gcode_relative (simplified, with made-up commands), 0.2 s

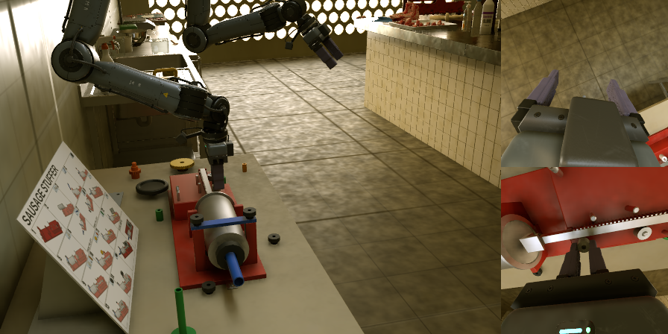R 242 -229 98, 0 0 -100, -50 87 0, 20. L 466 275 347, 64 6 -77, -3 -99 -10, 94. Base. Camera 750 -1401 643, -31 88 -37, 95 32 -4

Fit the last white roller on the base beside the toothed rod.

T1 G91 G1 X-0.8 Y-0.8 Z-4.7 A0.0 B0.0 C0.0 S9.4
